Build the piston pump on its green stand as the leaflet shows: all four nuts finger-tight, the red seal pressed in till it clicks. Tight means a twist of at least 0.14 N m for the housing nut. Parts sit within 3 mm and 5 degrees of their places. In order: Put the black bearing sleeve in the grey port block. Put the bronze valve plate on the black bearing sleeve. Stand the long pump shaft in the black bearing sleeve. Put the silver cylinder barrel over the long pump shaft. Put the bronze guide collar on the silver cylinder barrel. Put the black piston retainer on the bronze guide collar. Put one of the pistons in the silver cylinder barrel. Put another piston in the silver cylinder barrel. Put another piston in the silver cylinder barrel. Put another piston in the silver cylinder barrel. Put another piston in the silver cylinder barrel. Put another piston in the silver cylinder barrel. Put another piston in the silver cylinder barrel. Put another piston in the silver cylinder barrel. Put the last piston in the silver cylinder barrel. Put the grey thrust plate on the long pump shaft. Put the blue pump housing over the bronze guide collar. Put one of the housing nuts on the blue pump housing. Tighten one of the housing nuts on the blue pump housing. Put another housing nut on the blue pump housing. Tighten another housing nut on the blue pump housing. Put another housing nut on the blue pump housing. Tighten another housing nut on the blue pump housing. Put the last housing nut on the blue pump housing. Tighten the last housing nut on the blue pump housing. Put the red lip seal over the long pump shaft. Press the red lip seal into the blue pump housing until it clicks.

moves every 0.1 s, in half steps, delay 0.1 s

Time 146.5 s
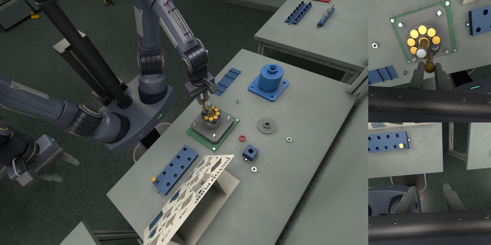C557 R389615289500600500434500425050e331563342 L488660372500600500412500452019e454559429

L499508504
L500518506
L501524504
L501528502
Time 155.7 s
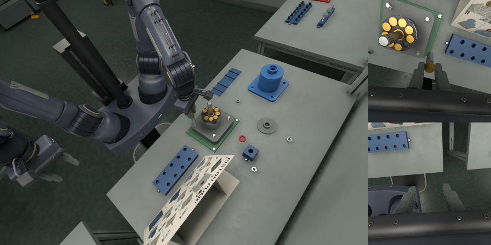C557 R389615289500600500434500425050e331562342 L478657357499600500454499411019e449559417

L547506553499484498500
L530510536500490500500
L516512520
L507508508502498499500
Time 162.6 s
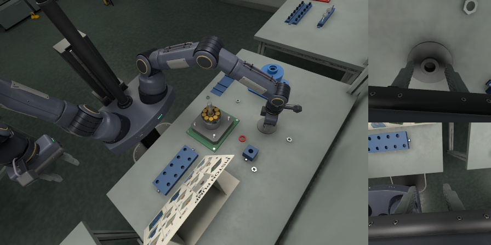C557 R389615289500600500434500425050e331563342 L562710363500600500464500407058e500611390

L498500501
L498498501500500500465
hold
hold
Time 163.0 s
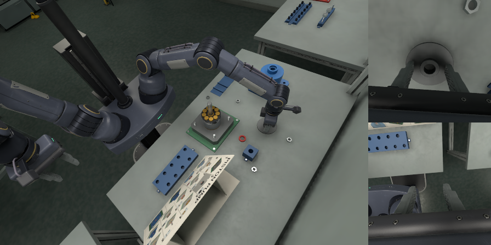C557 R389615289500600500434500425050e331563342 L562711363500600500464500407057e500612390

hold
hold
hold
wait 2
L492466503
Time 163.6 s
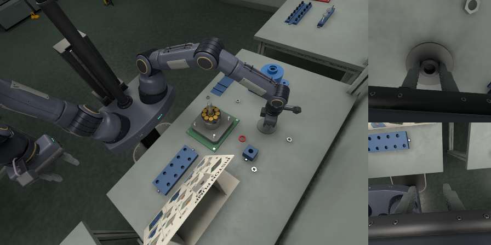C557 R389615289500600500434500425050e331563342 L562711363500600500464500407035e500612390

L482430504
L465404504e462420505
L447398506
L436400506
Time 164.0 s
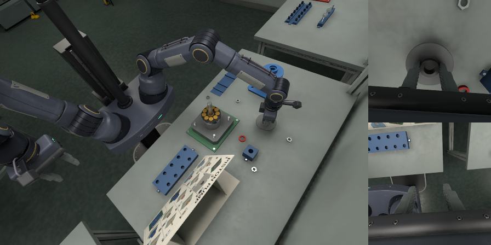C557 R389615289500600500434500425050e331563342 L557697363500600500464500407035e492597391

L430404506
L426414508
L422416509
L419416510
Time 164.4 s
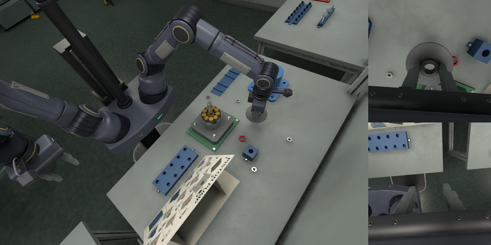C557 R389615289500600500434500425050e331563342 L544680364500600500464500407035e482583395

L418420508
L414420510
L415424512
L412426511
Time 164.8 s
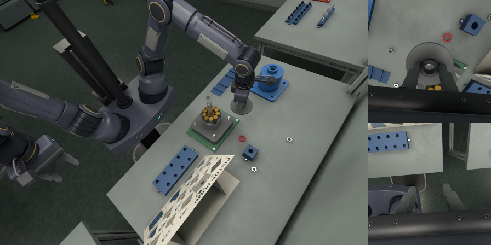C557 R389615289500600500434500425050e331563342 L526663366500600500464500407035e468568405

L410432509
L405444509
L406462511
L427498509
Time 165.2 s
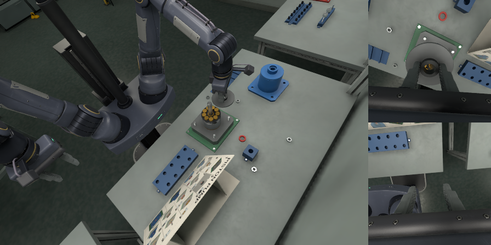C557 R389615289500600500434500425050e331563342 L507649368500600500464500407035e455560419

L449526506
L474534503
L490524502
L496512501
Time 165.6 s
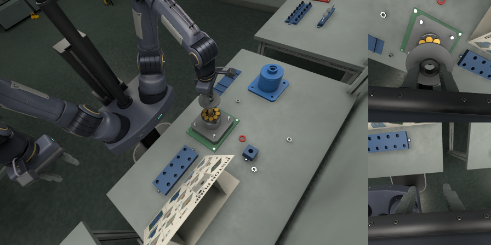C557 R389615289500600500434500425050e331563342 L495653369500600500464500407035e452559424

hold
hold
hold
L501506502
L501518502
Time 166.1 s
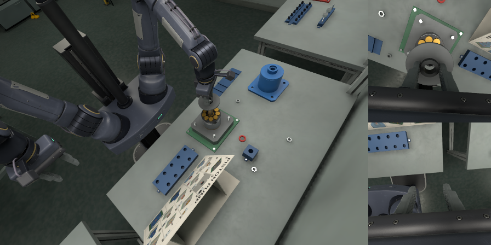C557 R389615289500600500434500425050e331563342 L495655369500600500464500407035e452559423

L501530502
L499536503
L499550503
L499560503e510508458
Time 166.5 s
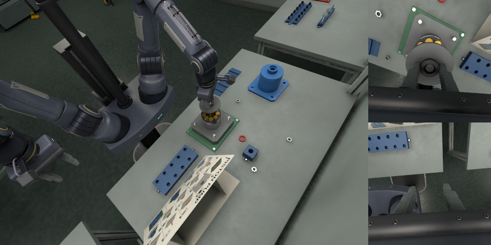C557 R389615289500600500434500425050e331563342 L495661369500600500464500407035e454560419

L499558503
L499544503
L499528503
L499518503
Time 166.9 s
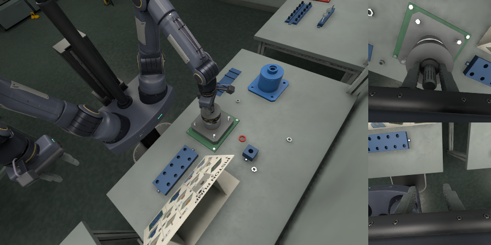C557 R389615289500600500434500425050e331562342 L495674369500600500464500407035e457562410

L498508501
hold
hold
hold
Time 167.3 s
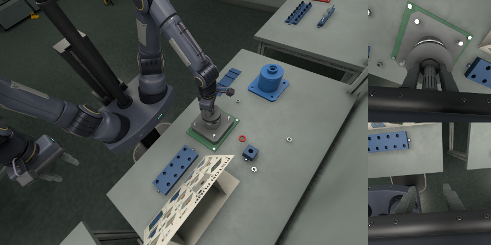C557 R389615289500600500434500425050e331562342 L495676369500600500464500407035e458562409

L499500503500500500514
L499500503500500500513
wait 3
L499498503
hold
hold
L515470499
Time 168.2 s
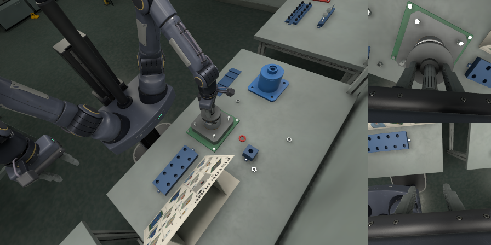C557 R389615289500600500434500425050e331562342 L495676369500600500464500407048e458563409

L537444495499500498524
L565446491
L591462486500500500500
L605478483
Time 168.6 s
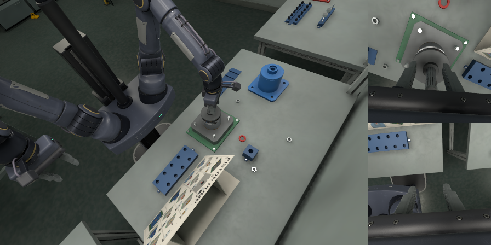C557 R389615289500600500434500425050e331562342 L503668367501600500464500407048e458562412

L607488485
L608496486
L609500490
L610502505
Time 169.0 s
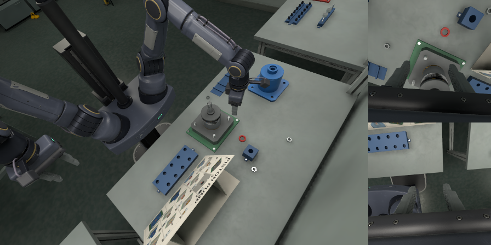C557 R389615289500600500434500425050e331562342 L526665364500600500464500407072e469570403

L607504521
L597504544
L588504562
L580504580
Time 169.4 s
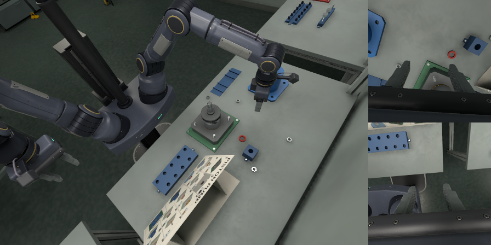C557 R389615289500600500434500425050e331563342 L551666370500600500464500407072e485582401

L568506588
L558504596
L550502597
L546502603
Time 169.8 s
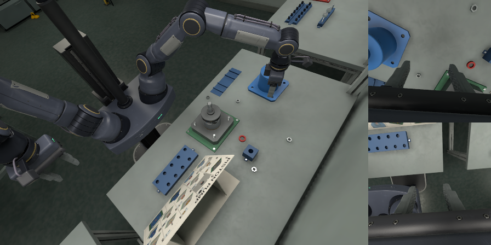C557 R389615289500600500434500425050e331563342 L564667386500600500464500407072e492587406

L537504603
L532504605
L528502600
L522502585
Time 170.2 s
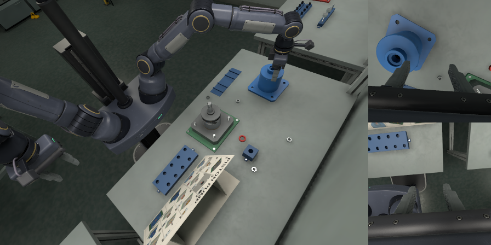C557 R389615289500600500434500425050e331562342 L573668408500600500464500407072e497591416

L516502569
L509500548
L505498532
L502498516
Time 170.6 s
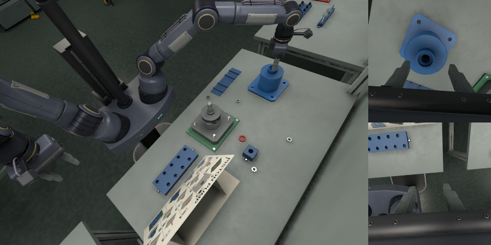C557 R389615289500600500434500425050e331562342 L577669424500600500464500407072e500595423

L498498505
hold
hold
hold
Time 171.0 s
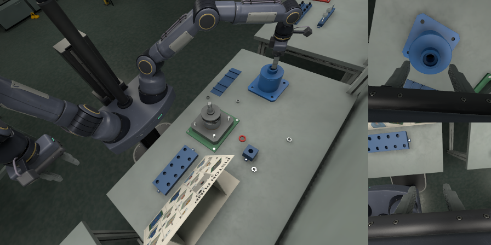C557 R389615289500600500434500425050e331562342 L577669426500600500464500407072e500595424

hold
L498520501
L498542501e509516490
L498554501
L497548499
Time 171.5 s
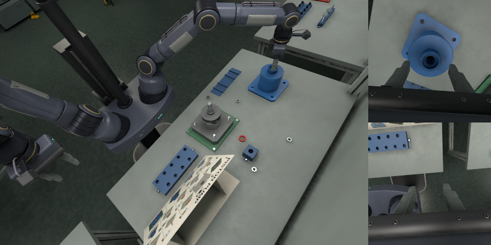C557 R389615289500600500434500425050e331563342 L577673426500600500464500407072e501596423

L496538501
L498524501
L497512499
hold
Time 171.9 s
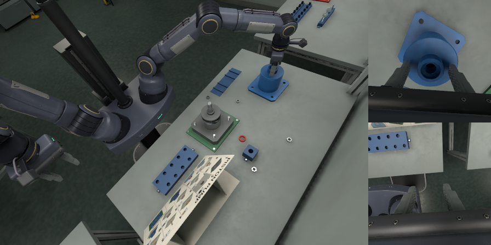C557 R389615289500600500434500425050e331563342 L577682426500600500464500407072e503599422

hold
L498496501500500500464
hold
hold
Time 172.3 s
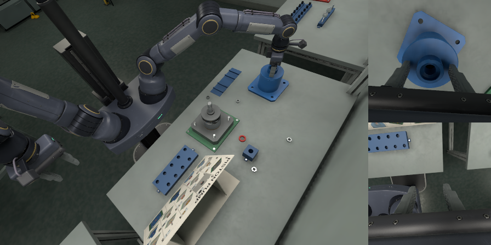C557 R389615289500600500434500425050e331563342 L577682425500600500464500407072e503599422

hold
hold
hold
hold
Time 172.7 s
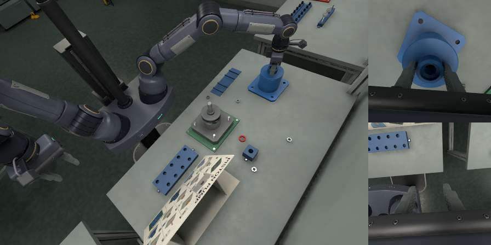C557 R389615289500600500434500425050e331563342 L577682425500600500464500407047e503599422

hold
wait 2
L490466495
L479432489
L463400473
